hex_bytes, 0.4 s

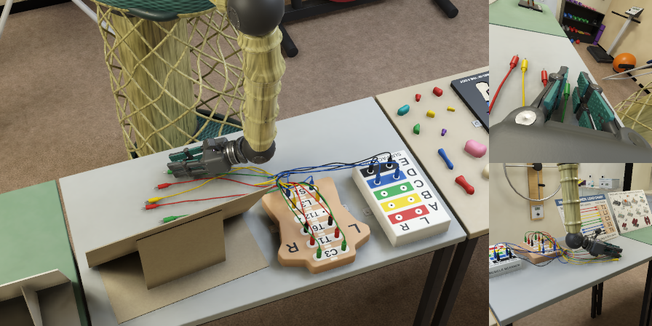R -211 1429 1281, -93 35 7, 7 1 100, 20. Camera 1464, -2 74 67, 100 2 0

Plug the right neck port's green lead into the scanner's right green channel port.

7BB80A862800800800D2A
